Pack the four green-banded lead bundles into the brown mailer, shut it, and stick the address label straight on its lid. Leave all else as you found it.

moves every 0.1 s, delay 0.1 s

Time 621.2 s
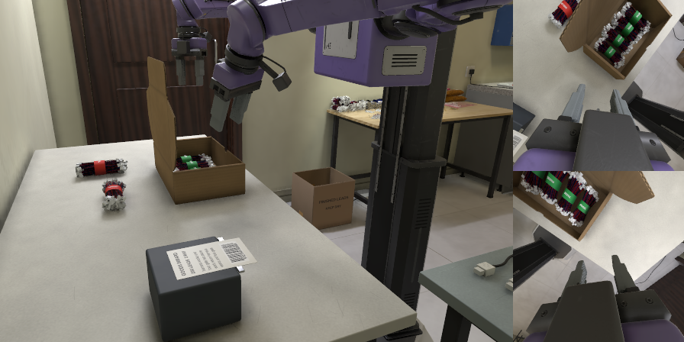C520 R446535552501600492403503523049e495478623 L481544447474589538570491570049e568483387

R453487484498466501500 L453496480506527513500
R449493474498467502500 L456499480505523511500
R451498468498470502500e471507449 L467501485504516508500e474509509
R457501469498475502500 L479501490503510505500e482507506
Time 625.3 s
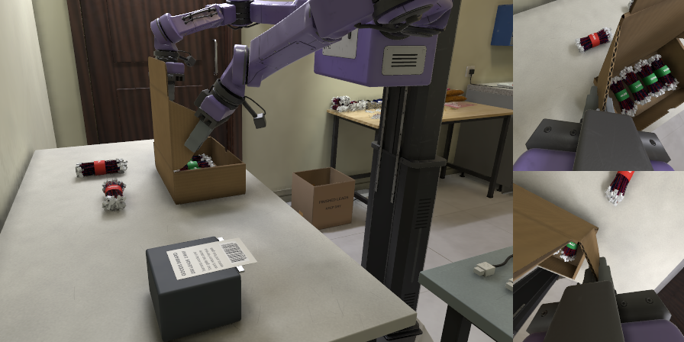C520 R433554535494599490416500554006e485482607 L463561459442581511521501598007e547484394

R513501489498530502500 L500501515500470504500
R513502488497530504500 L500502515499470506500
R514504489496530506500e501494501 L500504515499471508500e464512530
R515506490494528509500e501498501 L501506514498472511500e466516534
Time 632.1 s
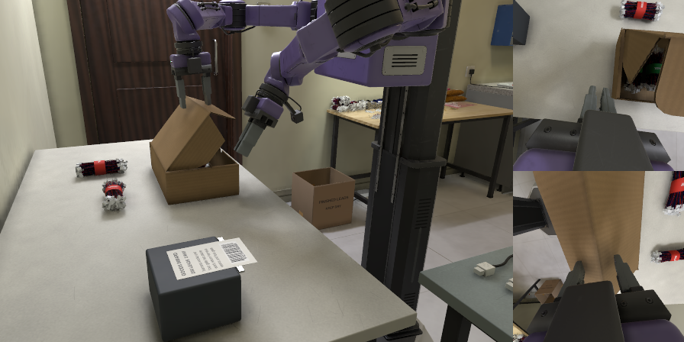C520 R459546508507600502408507461057e479487587 L492564461459588477473513596008e543491397

L484486476502526483500
L471490481502530491500
L463493485501532499500
L458496490501533505500
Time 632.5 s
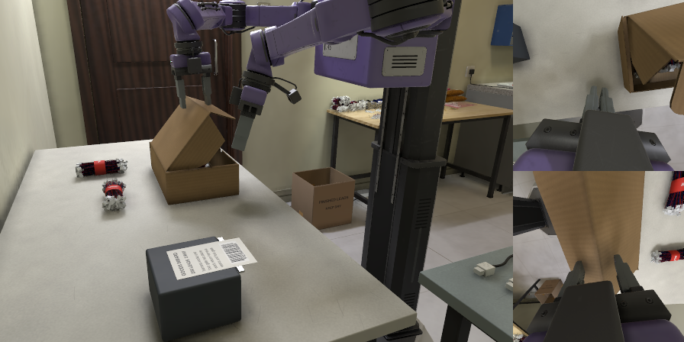C520 R459546508507600502408507461057e479487587 L486560453471595490506513599008e550489393

L456497493502533508503e508509497
L454497494502533509503
L454499496502533509489
L452501500503533509500
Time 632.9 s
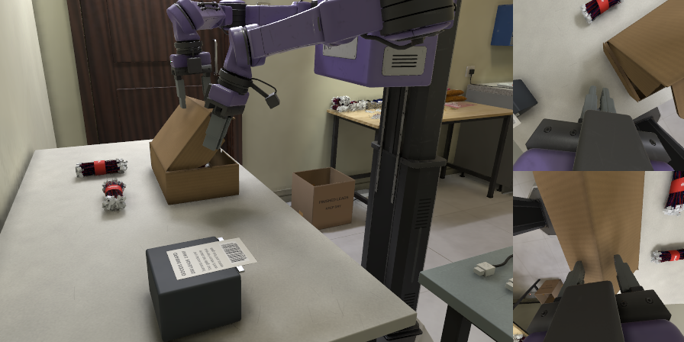C520 R459546508507600502408507461057e479487587 L473558451464593503538512591011e552491392

L449504506504533507500
L445510518505531504500e467515520
L443517530505529501500e454521532
L445525544505523497500e445524545
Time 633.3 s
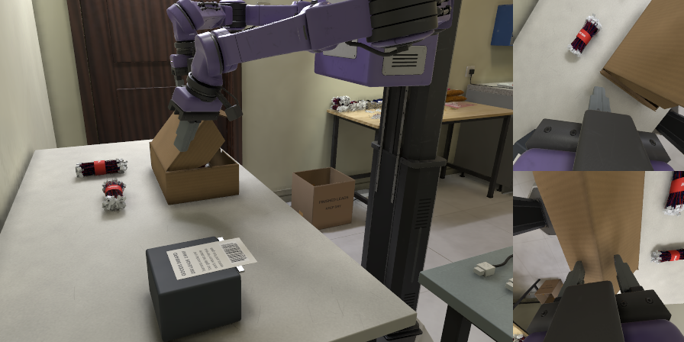C520 R459546508507600503408507461057e479487587 L456559452461589522570513571000e546494395

L449530552505518494500e442524557
L454532557505513491500e443524569
L458532557504511490500e449524580
L470530555503508491500e461521577
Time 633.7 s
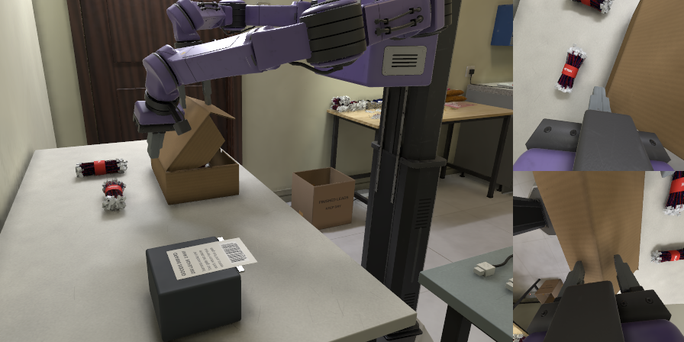C520 R459546508507600503408507461057e479487587 L436570470476590537586503551000e522504420

R499502501500500502500 L483528551502506493500e474518568
R501505502498501506500 L498524541501504496500
R505509503496501511497 L508519532
R507513504494501515500 L514517525
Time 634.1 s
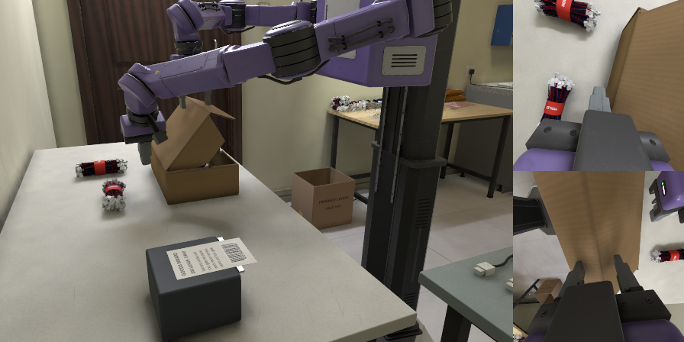C520 R459547509504600501408504461057e479487590 L430579486486590541590494544000e515509438

R508514504493500518495 L515513521
R507514504492500519500e506511524 L512511515e502502497
R505515503492500519497e506513522 L509509512e503505498
R504515502492501519500e506514520 Le502505500
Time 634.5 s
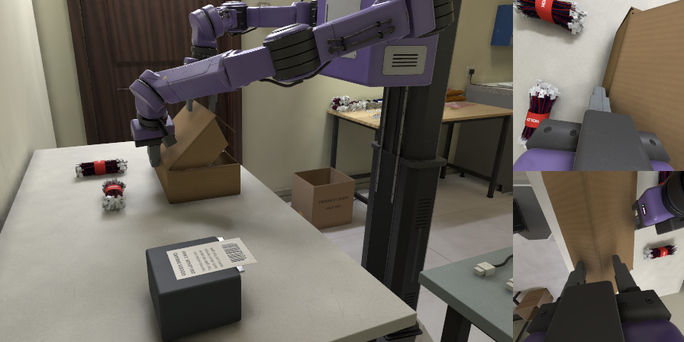C520 R462551510486599495409485461051e481489596 L433581491485590540590495544000e515509437

R503515502491501519497e507514517
R503514502491501519500
R503514502491500519500
R503515502491500519500
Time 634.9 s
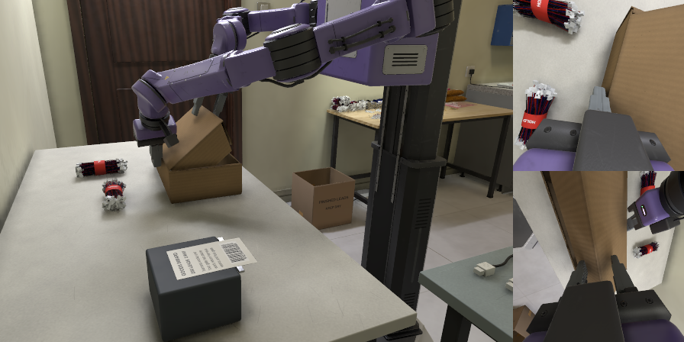C520 R464555511465593486415463464046e483493602 L434581492485590540590495544000e516509437

R503516502492500518500
R503517502492500517500
R504517502493500515500e506521507 L503508505
R504519503493500514500
